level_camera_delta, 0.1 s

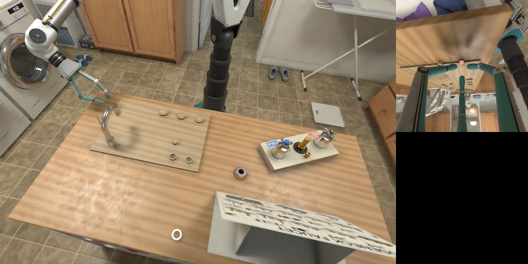R -384 643 641, 66 72 -20, 62 -37 69, 30, tips 0 -21 200, 18 11 199, -18 11 200. Base. Camera 698, 4 81 59, 100 -5 0

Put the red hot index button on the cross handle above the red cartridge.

R498512501500499500501t500501500i501500500m501499500 B500500500
